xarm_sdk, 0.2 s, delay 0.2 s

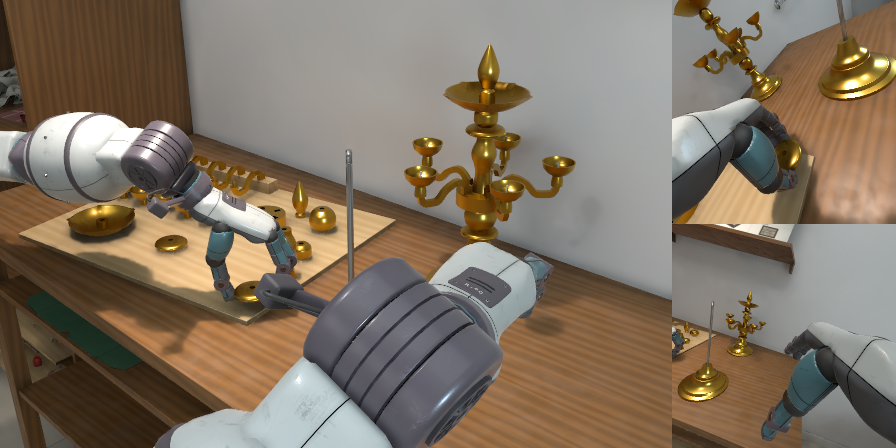R 603 -497 277, 29 43 -86, 88 23 41, 119, tips 21 -14 152, 30 130 154, 6 130 155. L 661 85 43, 3 -1 -100, -92 39 -3, 51, tips 21 -21 153, 34 -94 155, 9 -91 154. Base. Camera 236 -939 664, 44 79 -42, 86 -50 -3
right.set_servo_cartesian([602.9, -497.5, 277.2, 154.3, -18.2, 113.3])
right.set_gripper_position(850)
right.move_thumb(21.3, -13.6, 151.9)
right.move_index(29.9, 129.6, 153.6)
right.move_middle(5.7, 130.3, 154.5)
left.set_servo_cartesian([660.9, 85.3, 43.4, -178.1, 0.1, -112.7])
left.set_gripper_position(361)
left.move_thumb(21.2, -21.4, 153.3)
left.move_index(33.5, -93.6, 154.5)
left.move_middle(8.9, -90.9, 154.2)
base.move(0.0, 0.0, 0.0)

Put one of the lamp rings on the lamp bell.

right.set_servo_cartesian([602.6, -497.5, 277.3, 154.3, -18.2, 113.3])
right.move_thumb(21.2, -13.5, 151.9)
right.move_index(30.0, 129.5, 153.6)
left.set_servo_cartesian([673.1, 100.7, 46.1, -178.0, 0.1, -112.7])
left.set_gripper_position(253)
left.move_thumb(21.4, -25.8, 152.9)
left.move_index(33.0, -89.7, 154.0)
left.move_middle(8.9, -89.8, 153.5)
base.move(0.0, -0.1, 0.0)
